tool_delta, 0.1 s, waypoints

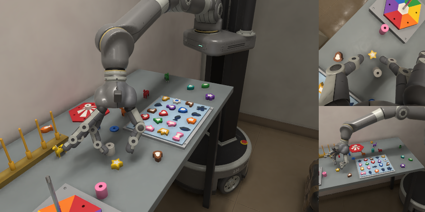R -124 419 529, 0 90 -44, -98 -8 -16, 45, tips 0 -35 176, 30 125 157, 0 33 178, -30 118 163. Base. Camera 1278, -1 49 87, 100 2 0

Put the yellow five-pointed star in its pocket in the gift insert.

R506501513500504510501t500499500i500500500m500500501r500507493 B500500499
